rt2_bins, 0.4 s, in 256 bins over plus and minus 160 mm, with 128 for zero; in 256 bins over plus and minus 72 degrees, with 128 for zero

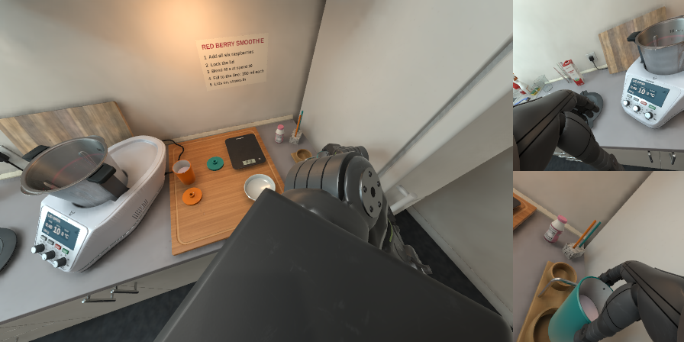R 104 -609 144, 9 -16 -98, 43 -88 18, 70, tips 13 -1 105, 19 85 106, 5 79 106, -8 35 47, -18 34 43. L 575 361 352, -7 -24 -97, -99 15 4, 78, tips 12 6 105, 17 -85 105, 3 -85 105, -11 -85 102, -24 -85 87. Base. Head -57 54. Camera 92 -62 692, 32 -50 -80, -84 -55 0

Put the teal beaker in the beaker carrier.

0 130 130 102 128 125 128 80 128 128 128 128 128 128 128 128 128 128 128 128 128 128 128 128 128 128 128 128 128 9 128 128 128 128 128 128 128 128 128 128 128 128 128 128 128 128 128 128 128 128
